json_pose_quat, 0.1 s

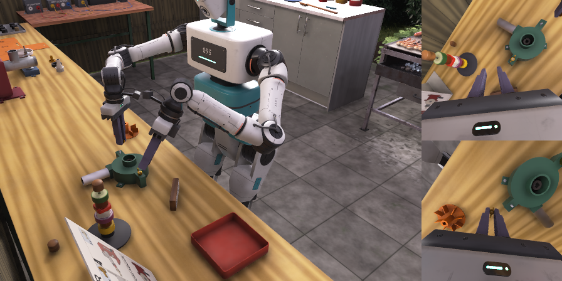R 507 -88 64, 0 0 -100, 85 52 0, 13. L 575 200 145, 44 -20 -88, -73 -65 -21, 32. Base. Camera 1023 1011 792, -56 -63 -53, -75 66 0
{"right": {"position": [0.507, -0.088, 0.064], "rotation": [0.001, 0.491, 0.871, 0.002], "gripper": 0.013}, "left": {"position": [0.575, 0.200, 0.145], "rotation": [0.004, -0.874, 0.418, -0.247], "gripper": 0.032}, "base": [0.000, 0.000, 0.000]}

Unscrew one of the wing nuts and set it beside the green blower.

{"right": {"position": [0.495, -0.107, 0.046], "rotation": [-0.002, 0.575, 0.818, -0.001], "gripper": 0.000}, "left": {"position": [0.570, 0.179, 0.137], "rotation": [0.016, -0.840, 0.511, -0.183]}}
